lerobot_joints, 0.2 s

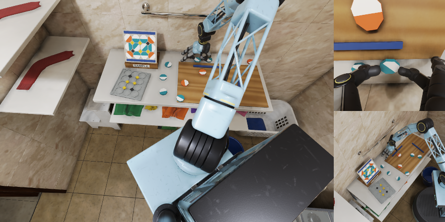R joints 60 53 24 95 -36 29 -65, 623 -515 27, 16 -10 -98, 65 76 3, 41, tips 0 -33 158, 30 112 167, 0 31 160, -30 113 167. Torso joints 540. Camera -5 167 854, 40 -26 -88, -55 -84 0
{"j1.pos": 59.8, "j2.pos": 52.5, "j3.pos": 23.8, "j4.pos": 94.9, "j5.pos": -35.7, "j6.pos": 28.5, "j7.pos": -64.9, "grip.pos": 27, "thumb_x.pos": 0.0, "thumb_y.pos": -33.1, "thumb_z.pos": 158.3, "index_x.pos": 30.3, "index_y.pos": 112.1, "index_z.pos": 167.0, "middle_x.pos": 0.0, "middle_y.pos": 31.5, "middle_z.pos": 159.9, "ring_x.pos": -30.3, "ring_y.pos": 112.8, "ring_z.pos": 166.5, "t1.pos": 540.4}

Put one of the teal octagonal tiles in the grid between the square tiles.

{"j1.pos": 58.5, "j2.pos": 49.0, "j3.pos": 23.4, "j4.pos": 99.6, "j5.pos": -35.0, "j6.pos": 28.1, "j7.pos": -62.4, "grip.pos": 25, "thumb_x.pos": 0.0, "thumb_y.pos": -32.1, "thumb_z.pos": 157.3, "index_x.pos": 30.3, "index_y.pos": 115.1, "index_z.pos": 165.0, "middle_x.pos": 0.0, "middle_y.pos": 29.5, "middle_z.pos": 159.8, "ring_x.pos": -30.3, "ring_y.pos": 115.2, "ring_z.pos": 165.1, "t1.pos": 540.5}
